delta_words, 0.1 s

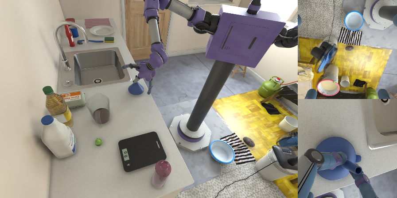R -37 671 802, -46 85 26, 50 0 87, 13, tips 0 -15 178, 121 0 174, 0 17 178, -121 0 174. L 897 375 603, 0 100 0, -96 0 29, 195, tips 0 110 179, 110 0 179, 0 -110 179, -110 0 179. Camera 1677, 5 73 68, 100 -7 0

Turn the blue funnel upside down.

R up 28 tipaway 0 close 13t500507496i494500502m500489494r506500502 L right 0
